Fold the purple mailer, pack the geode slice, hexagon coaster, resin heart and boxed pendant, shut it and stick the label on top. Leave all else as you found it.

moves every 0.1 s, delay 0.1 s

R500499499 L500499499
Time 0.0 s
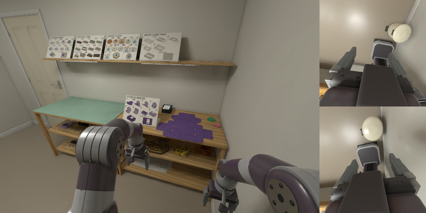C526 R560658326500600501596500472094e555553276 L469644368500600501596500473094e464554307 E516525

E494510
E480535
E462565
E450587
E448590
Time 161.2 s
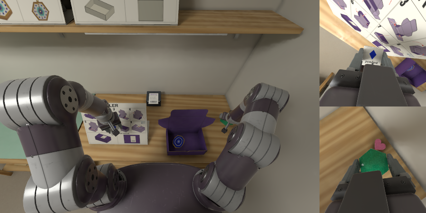C553 R616684363533581548589491455082e581576313 L435657332496599513589497545053e445544284 E500552

R485489450495494494500
R483490451496494494500
R478492455496495496500
R473493462497494497500
R464495474499493498500
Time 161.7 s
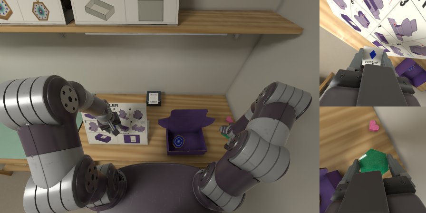C553 R606679338536581546592479466082e578565302 L435657332496599514589497545053e445544284 E500552

R456497484500492500500
R450498491501491502500
R446499495502491504500
R444499498503490506500
R444500499503490507500
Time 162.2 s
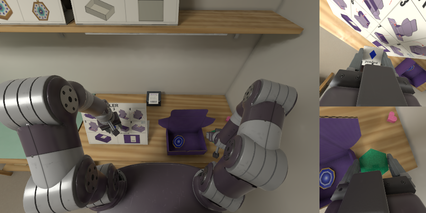C553 R581678332527581552596481480082e567562302 L435657332496599514589497545053e445544284 E500552

R445501500503489507500
R444502501502489508500
R443502502502489509500
R444503502501489509500
R447503501500489508500
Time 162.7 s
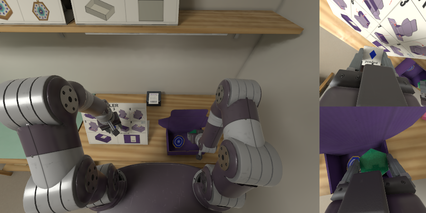C553 R551679333506581558600495498082e550564307 L435657332496599514589497545053e445544284 E500552

R452502501500489507500
R465501500500492503500
R478500500501495500500
R489500500501497499500
hold
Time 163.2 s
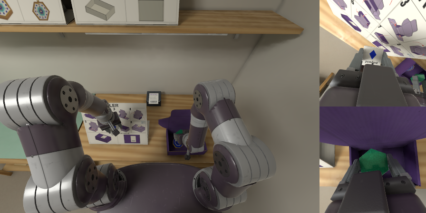C553 R531680334493581559599500511082e534565307 L435657332496599514589497545053e446544284 E500552

R500499499
hold
R500500499
R499508501
R498518502
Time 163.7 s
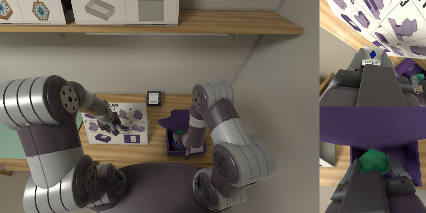C553 R531681334493581559599500512082e533565307 L435657332496599514589497545053e445544284 E500552

R499529501
R499537500
R500536499
R500528498
R501518498
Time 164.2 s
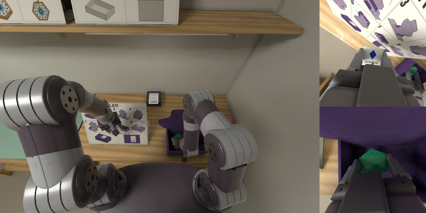C553 R530698335493581559599500512082e530583316 L435657332496599514589497545053e446544284 E500552

R501510498
hold
R500500499500500501511
hold
hold
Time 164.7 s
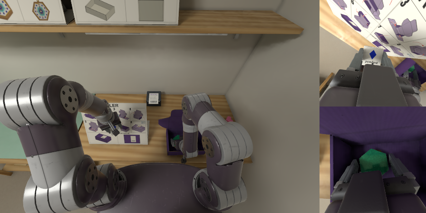C553 R530702335492581559599501512093e530589318 L435657332496599514589497545053e446544284 E500552

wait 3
R500491499
R500482498
R502470497499500500500
R505462497498502500500
R512464497496505501500
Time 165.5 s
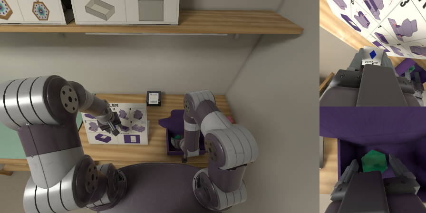C553 R531695334492581558599501512093e532581315 L435657332497599513589497545053e446544284 E500552

R519472496494508502500
R528480495491512502500
R534486495489514502500
R538491495489515502500
R541495496489516502500
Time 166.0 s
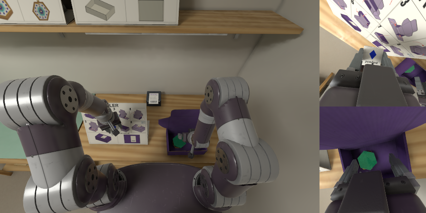C553 R542681332498588548600505495093e543561306 L435657332497599514589497545053e445544284 E500552

R543497496489516501500
R544498496489516500500
R545498496490516501500
R544499496490516501500
R545499498490517501500
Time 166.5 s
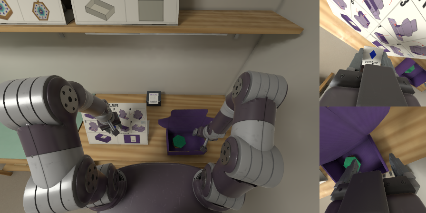C553 R565679330506596529594505466093e559556303 L435657332497599514589497545053e445544284 E500552

R543499499490516502500
R533499499493512502500
R524499499496507502500
R519499499498505501500
R514500499498505502500
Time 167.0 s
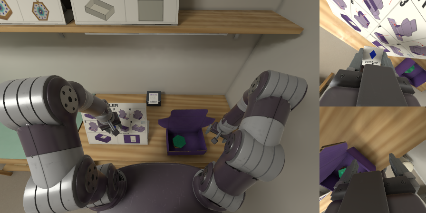C553 R584679330507599513583501444093e569557303 L435657332496599514589497545053e445544284 E500552

R513500499498505502500
R514500499498505501500
R518500501497506501500
R529501504495510503500
R538503511495514504500
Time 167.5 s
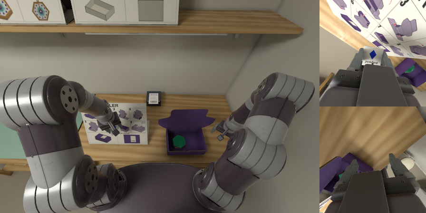C553 R592679330504600508577502436093e574558303 L435657332496599514589497545053e445544284 E500552

R540505520497515502500
R538507528499515500491
R534508533501515497500
R531508536503514494500
R526507535504513491500
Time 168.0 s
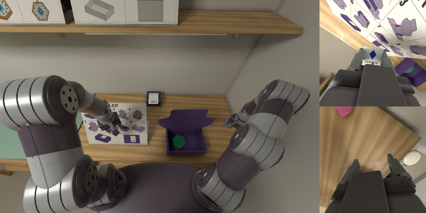C553 R613683342502600502556501417084e585570309 L435657332496599514589497545053e445544284 E500552

R522507534505512489500
R519507533506512487500
R518507532505512486500
R518507533505512485500
R518506533506512485500
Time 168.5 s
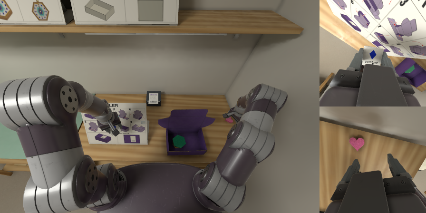C553 R626687361522597506534498406084e585581318 L435657332496599514589497545053e445544284 E500552

R517506530505511486500
R514505526504510488500
R510502519504507491500
R505500512503504494500
R501500505
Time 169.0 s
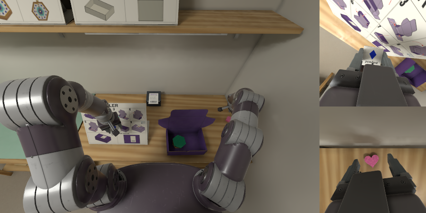C553 R635691375544590506514499401084e582595325 L435657332496599514589497545053e445544284 E500552

R499499501
hold
hold
hold
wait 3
R499505499500501500500
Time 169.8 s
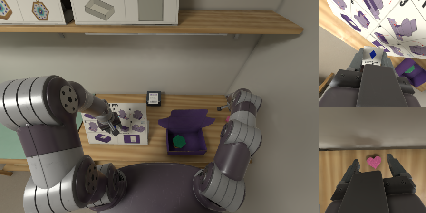C553 R635691377546588506513500401084e582597326 L435657332496599514589497545053e445544284 E500552

R499512499500503500500
R499519499500504500500
R499522500500504499500
R499522500500503499500
R499518499
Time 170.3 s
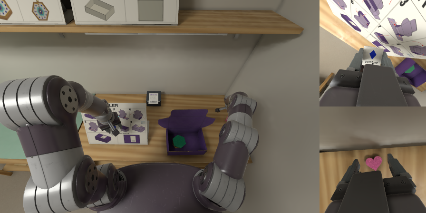C553 R635699377547588503508500400084e582605328 L435657332496599514589497545053e445544284 E500552

R499513498501500500500
R499509498
hold
R499501499
hold
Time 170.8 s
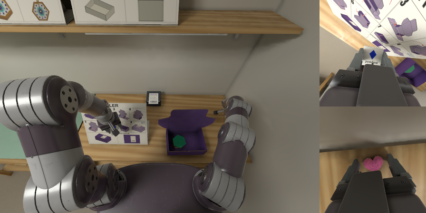C553 R635706377547588504506501400084e582611328 L435657332496599514589497545053e445544284 E500552

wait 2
R499501499499500500460
R499501499499500500460
R499501499499500500460
R499501497500500500460
R500500497500500500490
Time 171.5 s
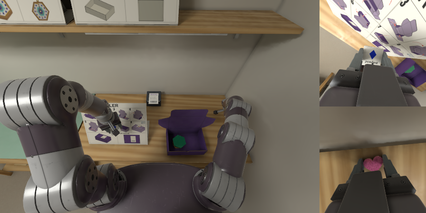C553 R635706377547588503506500400056e582611328 L435657332496599514589497545053e445544284 E500552

R500494497499500500490
R500487499499500500490
R499481500
R499482499
R499488499
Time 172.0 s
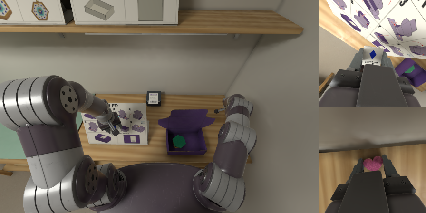C553 R635701377547588503506500400056e582607328 L435657332496599514589497545053e445544284 E500552

hold
R500498499
hold
hold
hold
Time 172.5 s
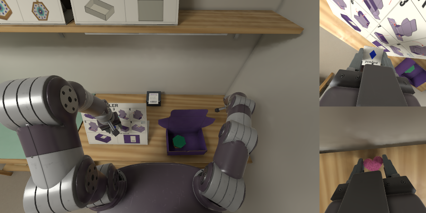C553 R635699377547588503506500400056e582605328 L435657332496599514589497545053e445544284 E500552

R497497495500498502500
R494494490499495504500
R489490483498492506500
R485488477497490509500
R483486473497488511500
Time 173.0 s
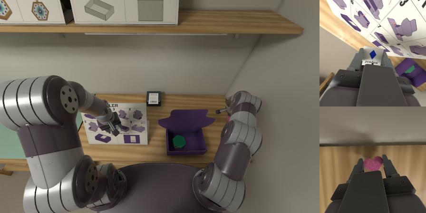C553 R632696372541591505516499401056e582598325 L435657332496599513589497545053e445544284 E500552

R483485471497487512500
R483484471496487512500
R482484471496486512500
R481485470496486513500
R481485470496487512500
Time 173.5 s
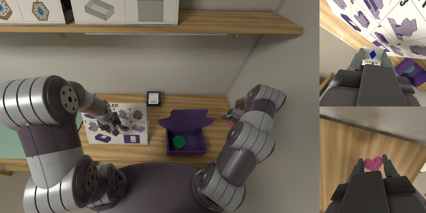C553 R623688357519598507541499409056e585580317 L435657332496599514589497545053e445544284 E500552

R479485469496486510500
R475486467497486509500
R470487465497487506500
R466489464498487503500
R463491468500487500500
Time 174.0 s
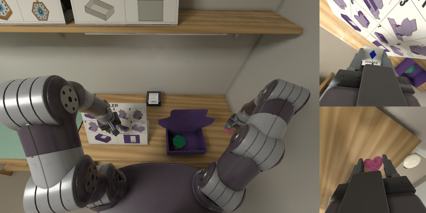C553 R609682339504600505563501422056e584568308 L435657332496599514589497545053e445544284 E500552

R462493475501487499500
R460495485504486497500
R460496493506485495500
R460497497508485495500e472493491 Le500500501
R461498499509486495500
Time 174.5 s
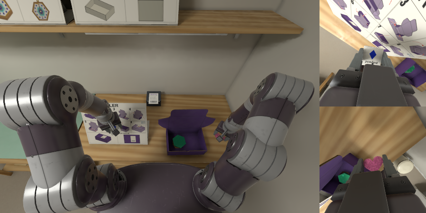C553 R589679330508599513581501441056e572558302 L435657332496599514589497545053e445544284 E500552

R460499501509486495500
R458499505509485496500
R456501508510485497500
R456502509510485497500
R459502509510485498500
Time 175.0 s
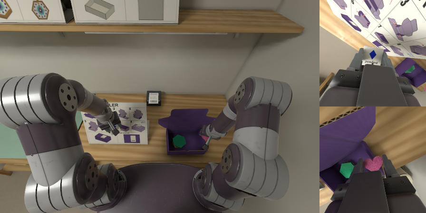C553 R567679332512594533594501465056e558557299 L435656332496599514589497545053e445543285 E500552

R462502508509486498500
R470501506507489499500
R480500503505493500500
R490500502503496500500
hold
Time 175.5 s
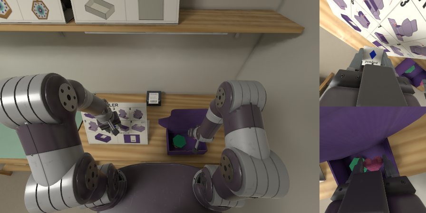C553 R551680336507588546599500484056e547560301 L435656332496599514589497545053e446543284 E500552

hold
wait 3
R501499499
hold
hold
hold
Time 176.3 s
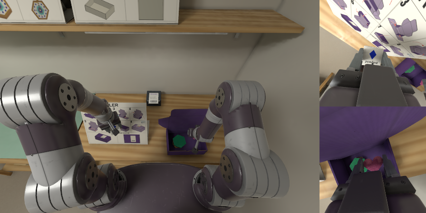C553 R551680336507588546599500485056e547560301 L435656332496599514589497545053e445543284 E500552

R501505502
R501513505
R501522506500501500500
R501530505
R501534502
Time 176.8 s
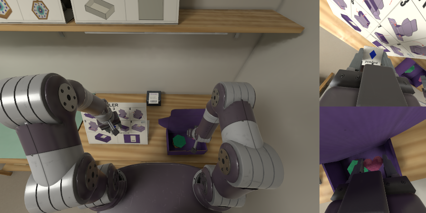C553 R552687339507588546599500484056e547566306 L435656332496599514589497545053e445543284 E500552

R500534500
R500528499
R500521498
R500513498
R500506498
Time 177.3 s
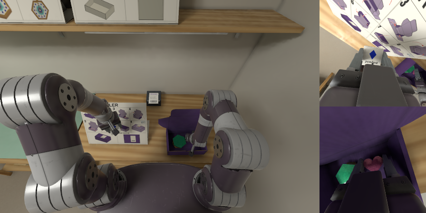C553 R552703339507588546599500484056e548583315 L435656332496599514589497545053e445543284 E500552

R500502499
R500500499500500500512
hold
hold
hold
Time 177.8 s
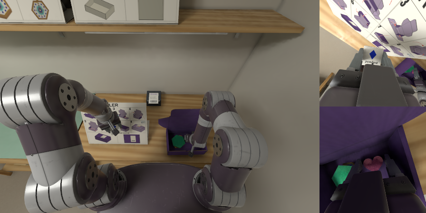C553 R552704339507588546599500484068e548585316 L435656332496599514589497545053e445543284 E500552

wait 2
R500492499 L508501499500501500500
R500483498 L517503498
R501471497 L529506498499502499500
R502462496500499500500 L541508497498504498500
R505460494497497499500 L549510497498505497500
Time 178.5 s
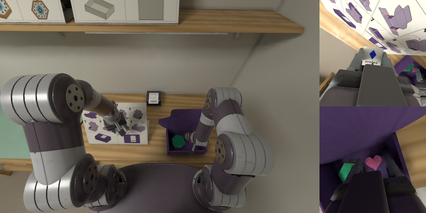C553 R552695338507588546599500484068e548577313 L445658332497599512590498543053e448544286 E500552

R509463491494495498500 L551511497499505497500
R515470487491493497500 L552512497499505497500
R519476484488491497500 L553512497499504497500
R521480482487489496500 L553512499500505497500
R522482483487489496467 L551512499501505498500
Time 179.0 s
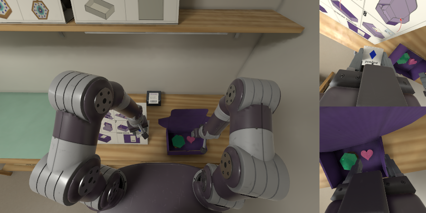C553 R559678332506594534600494498068e552557299 L473665331500599510593496535053e460548292 E500552

R521483487487489497500 L547512499503505500500
R519485489488489498500 L544511500505505501500
R519486491490490499500 L539510501506505501500
R517488493492491500500 L533509501505504501500
R513492494493491501500 L529508500504504501500
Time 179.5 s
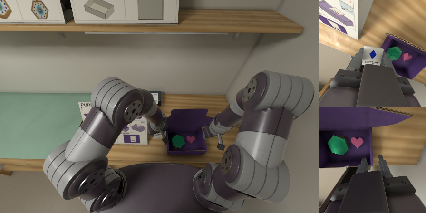C553 R569670326505599515598492519035e556549293 L497671332499598517596496526053e474554294 E500552

R512492493493491501500 L530508501505504501500
R515490493493490501500 L538510502506505502500
R516489493493489501500 L545512502507506502500
R513490494494491502500 L547512502507506502500
R508493496496494501500 L543511502507505502500
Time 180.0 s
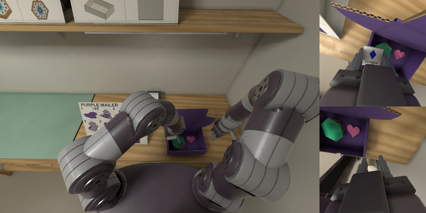C553 R577665322501600503593498538035e560547291 L518677333496596527598499517053e487564292 E500552

R503497498498497500500 L531508501505504501500
L519504500503503500500
L508501500502501500500
hold
hold
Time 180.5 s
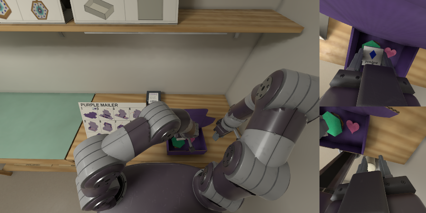C553 R578664322500600500591500542035e561547291 L530680334496594534599500513053e497572291 E500552

R499499499 L499501499
L500507499
L500515499500501500500
L500526498
L500534498
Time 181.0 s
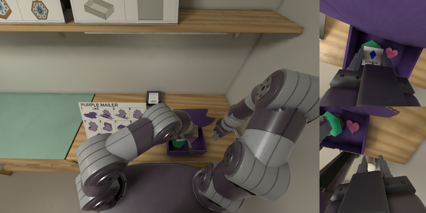C553 R578664322500600500591500542035e561547291 L530686334496594534599500512053e498575291 E500552

L499532499
L499525499
L499516499
L499508499
L499502499
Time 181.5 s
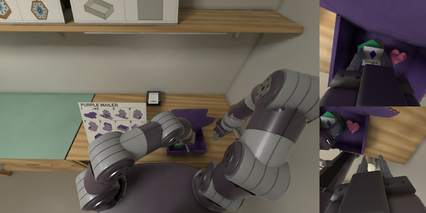C553 R578664322500600500591500542035e561547291 L530700333496594534599500512053e502587293 E500552

L499500499500500500512
L499500499500500500500
hold
hold
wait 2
L499491499
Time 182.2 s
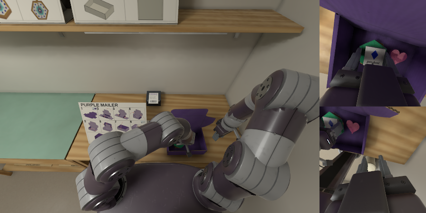C553 R578664322500600500591500542035e561547291 L531700333496594534599500512065e502587293 E500552

L499480499
L499468499
L497462498499502500500
L493466496497506500500
L490474494495509500500
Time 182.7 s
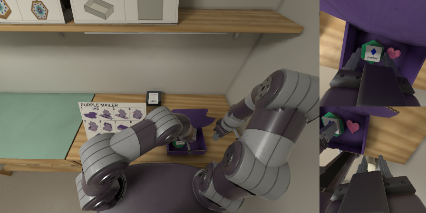C553 R578664322500600500591500542035e561547291 L530688333497594534599500510065e498577292 E500552

L487482492493512500500
L485485491491514500500
L484486490491514500500
L484486490492514500500
L484486490492515500500
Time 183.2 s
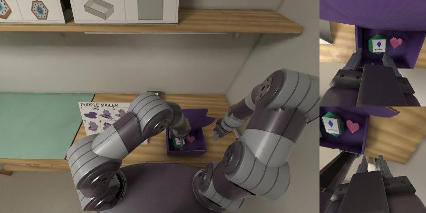C553 R578664322500600500591500542035e561547291 L523677329504598521599499487065e491564292 E500552

L485487491492514500500
L487490492493511500500
L491493494495507500500
L495496497498504500500
hold
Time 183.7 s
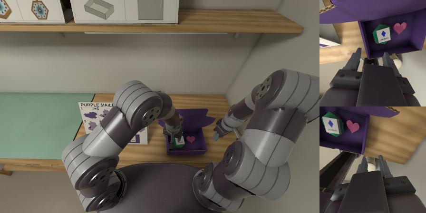C553 R578664322500600500591500542035e561547291 L517671325507599508594496466065e485557293 E500552

hold
L499499499
hold
L498499499
hold
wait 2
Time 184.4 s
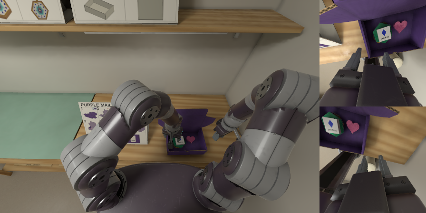C553 R578664322500600500591500542035e561547291 L516671325507599508593496465065e484556293 E500552

B496500496
B484500486
B468500472
B456500461
B451500457
